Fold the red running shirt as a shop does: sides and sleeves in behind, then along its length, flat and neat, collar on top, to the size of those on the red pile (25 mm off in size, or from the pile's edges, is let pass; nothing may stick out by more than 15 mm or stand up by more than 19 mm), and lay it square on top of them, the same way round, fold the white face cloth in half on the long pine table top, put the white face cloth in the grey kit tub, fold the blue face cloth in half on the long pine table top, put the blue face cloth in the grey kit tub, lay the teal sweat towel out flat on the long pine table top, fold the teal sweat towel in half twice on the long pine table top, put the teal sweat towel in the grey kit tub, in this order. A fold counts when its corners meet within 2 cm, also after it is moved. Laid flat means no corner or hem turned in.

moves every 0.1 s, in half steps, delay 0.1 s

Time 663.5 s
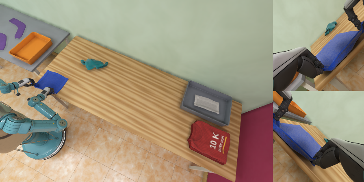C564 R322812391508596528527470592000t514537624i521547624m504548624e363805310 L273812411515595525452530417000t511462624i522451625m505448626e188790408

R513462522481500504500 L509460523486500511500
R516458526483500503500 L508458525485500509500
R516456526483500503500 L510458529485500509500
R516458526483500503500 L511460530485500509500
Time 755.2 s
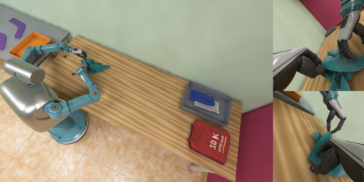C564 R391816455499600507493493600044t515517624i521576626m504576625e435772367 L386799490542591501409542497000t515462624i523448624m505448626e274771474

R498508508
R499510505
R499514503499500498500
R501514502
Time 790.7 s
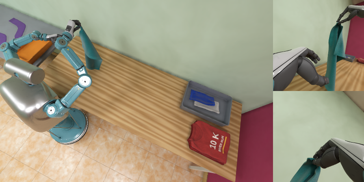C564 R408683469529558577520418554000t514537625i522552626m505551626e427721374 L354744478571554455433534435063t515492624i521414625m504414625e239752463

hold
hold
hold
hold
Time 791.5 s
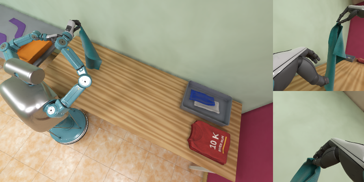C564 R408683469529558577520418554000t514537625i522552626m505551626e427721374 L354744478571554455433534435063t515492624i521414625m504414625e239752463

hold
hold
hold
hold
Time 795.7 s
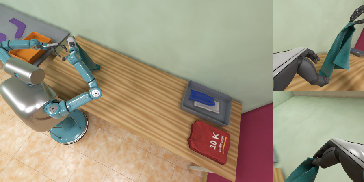C564 R392712457483566573484425564000t515537625i522552626m505551625e442743362 L350761467569557456441511420063t515492624i521414625m504414625e231741455

R488504491498488501500 L504504495498498501500
R491502494498492501500
R495502496500494500500 L502502499
hold
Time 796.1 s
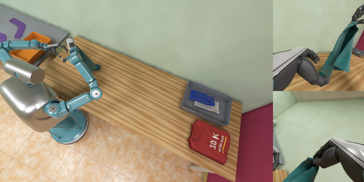C564 R389713454476567570479426564000t515537625i522552626m505550625e442744361 L351762466569557456442509419063t515492624i521414625m504414625e231743456

hold
hold
hold
hold
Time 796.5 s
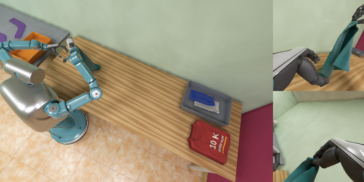C564 R389713454475567570478426563000t515537625i522552626m505550625e443744361 L351762466569557456442509419063t515492624i521414625m504414625e232743456

hold
hold
hold
hold
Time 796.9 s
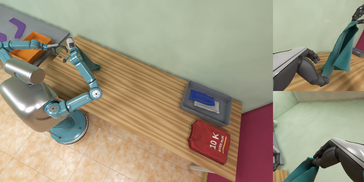C564 R389713454475567570478426563000t515537625i522552626m505550625e443744361 L351762466569557456442509419063t515492624i521414625m504414625e232743456

hold
hold
hold
hold
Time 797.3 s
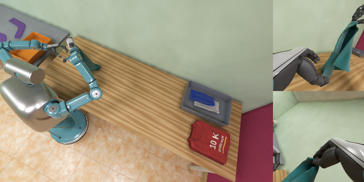C564 R389713454475567570478426563000t515537625i522552626m505550625e443744361 L351762466569557456442509419063t515492624i521414625m504414625e232743456

hold
hold
hold
hold
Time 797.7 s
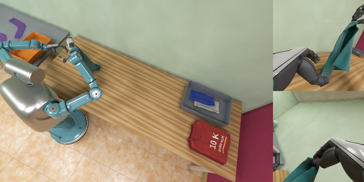C564 R389713454475567570478426563000t515537625i522552626m505550625e443744361 L351762466569557456442509419063t515492624i521414625m504414625e232743456

hold
hold
hold
R500498500 L500502500
R501494502 L503506501
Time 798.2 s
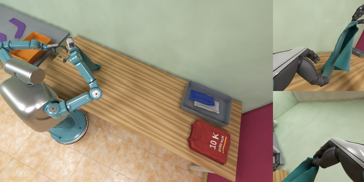C564 R389713454475567570478426563000t515537625i522552626m505550625e443744361 L351762466569557456442509419063t515492624i521414625m504414625e232743456

R501490502 L504512502501500502500
R504486502 L505518504
R504480502503500501500 L507526508501500502500
R505476504 L510530508503500501500
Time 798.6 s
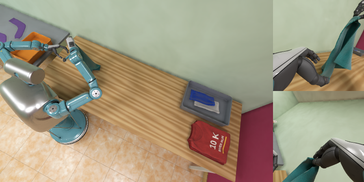C564 R389711455475567570478426563000t515537625i522552626m505550625e442743362 L352765467569558457441509419063t515492624i521414625m504414625e232744457

R504474507 L511534510504498502500
R506470506503500501500 L511538510504498502500
R506468506e497478499 L511540510504500502500
R506470506e495478503 L511538510504500502500
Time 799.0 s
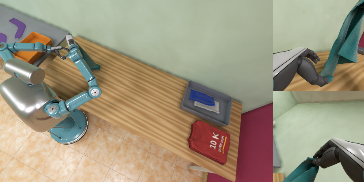C564 R390706456475566571478425562000t515537625i522552626m505550625e441740363 L354771469568560458442510419063t515492624i521414625m504414625e235749459

R506470506503500501500e495480503 L511538510
R506470506e495484503 L511540510504500502500
R506470506e492484507 L511540510504500502500
R505470504503502501500 L512538512504498502500
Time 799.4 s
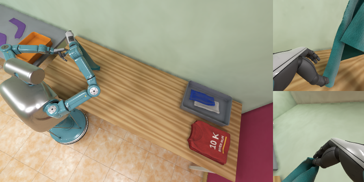C564 R392699457474564572478424561000t515537625i522552626m505550625e440735364 L356781471567562460442511420063t515492624i521414625m504414625e237755461

R506470506 L511538510504498502500
R506468506503500501500 L511538510
R506470506 L511540510504500502500
R506470506503500501500 L512538512
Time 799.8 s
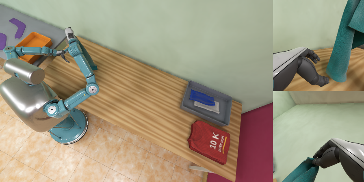C564 R393692458474563573479423560000t515537625i522552626m505550625e438732365 L359789473567564462442512419063t515492624i521414625m504414625e240761462

R506472506 L511536510504500502500
R505474504503500501500 L510532508
R504478502 L507528508503498501500
R504484502 L506522506503498501500
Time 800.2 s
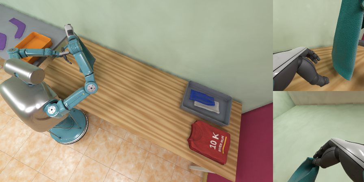C564 R394686460474562574479422559000t515537625i522552626m505550625e436729367 L361796475566566463442513420063t515492624i521414625m504414625e243767462

R502488503 L505514504
R501492502 L502508503501500502500
hold
hold
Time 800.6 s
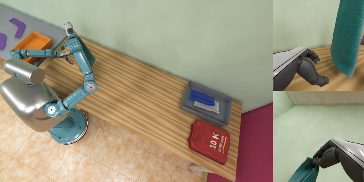C564 R394684460474562574479422559000t515537625i522552626m505550625e435727368 L361799476566566464442514420063t515492624i521414625m504414625e244770462

hold
hold
hold
hold
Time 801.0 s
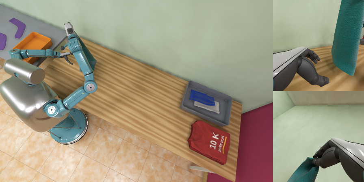C564 R394684460474562574479422558000t515537625i522552626m505550625e435727368 L362799476566567464442514420063t515492624i521414625m504414625e244770462

hold
hold
hold
hold
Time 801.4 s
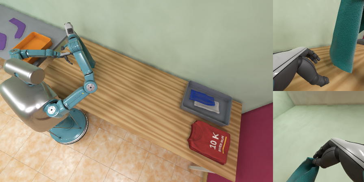C564 R394684460474562574479422558000t515537625i522552626m505550625e435727368 L362799476566567464442514420063t515492624i521414625m504414625e244770462

hold
hold
hold
hold
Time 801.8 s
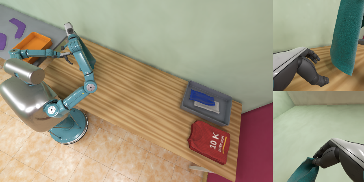C564 R394684460474562574479422558000t515537625i522552626m505550625e435727368 L362799476566567464442514420063t515492624i521414625m504414625e244770462

hold
hold
hold
hold
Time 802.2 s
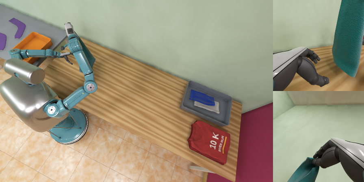C564 R394684460474562574479422558000t515537625i522552626m505550625e435727368 L362799476566567464442514420063t515492624i521414625m504414625e244770462

hold
hold
hold
hold
